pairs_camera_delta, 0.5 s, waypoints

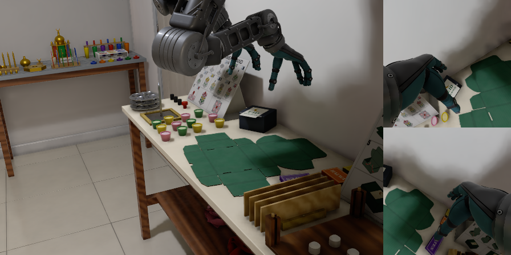R 299 -136 1297, 6 93 35, 92 -19 35, 96, tips 15 -12 123, 21 106 124, 4 106 125, -13 107 122. L 194 -215 1532, 6 93 35, -92 19 -35, 96, tips 15 12 123, 21 -106 124, 4 -106 125, -13 -107 122. Base. Camera 1427, -5 -94 -35

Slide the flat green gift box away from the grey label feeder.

R: position x=+1 y=+49 z=+20 rotation rx=+0.2 ry=-0.2 rz=+0.4 thumb thumb_x=+0 thumb_y=+0 thumb_z=+0 | L: position x=+3 y=+49 z=+18 | base forward=+0 left=+0 turn_left=+0.0
